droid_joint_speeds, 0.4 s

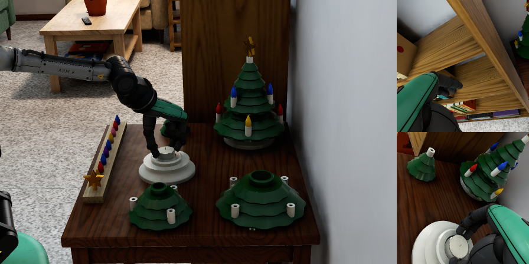R joints 9 87 -19 95 99 -36 -23, 488 -457 59, 1 0 -100, 94 34 1, 36, tips 15 21 124, 24 72 125, 6 72 126, -10 42 56, -22 42 51. L joints 109 11 -79 95 65 -98 80, 490 -85 323, 0 0 -100, -100 0 0, 96, tips 15 12 123, 21 -106 124, 4 -106 125, -13 -107 122, -28 -104 102. Torso joints 222. Camera 169 -1526 605, 31 85 -42, 93 -36 -3

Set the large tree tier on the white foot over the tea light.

[0.13, -0.05, 0.07, -0.13, -0.26, -0.14, 0.44, 0.37, 0.000, -0.029, 0.000, 0.000, 0.029, 0.000, 0.000, 0.027, 0.000, 0.000, -0.006, 0.013, 0.002, -0.006, 0.016, 0.00, 0.00, 0.00, -0.01, 0.00, 0.00, 0.00, 0.00, 0.000, 0.000, 0.000, 0.000, 0.000, 0.000, 0.000, 0.000, 0.000, 0.000, 0.000, 0.000, 0.000, 0.000, 0.000, 0.000]
